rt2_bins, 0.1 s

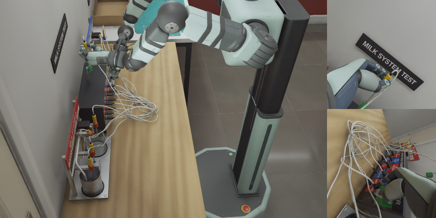R 567 -121 99, 34 -6 -94, 14 99 -1, 0, tips 10 30 104, 14 48 105, 6 37 56, -8 32 50. L 647 3 338, 54 -84 -1, -84 -54 2, 7, tips 14 -28 104, 20 -48 106, 6 -48 105, -9 -36 47. Base. Camera 437 1113 1039, -6 -73 -68, -100 7 1

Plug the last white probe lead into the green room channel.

0 130 128 129 128 128 128 255 128 128 128 128 128 128 128 128 128 128 128 128 126 128 132 128 128 128 255 128 128 128 128 129 128 128 129 127 128 128 128 128 128 128
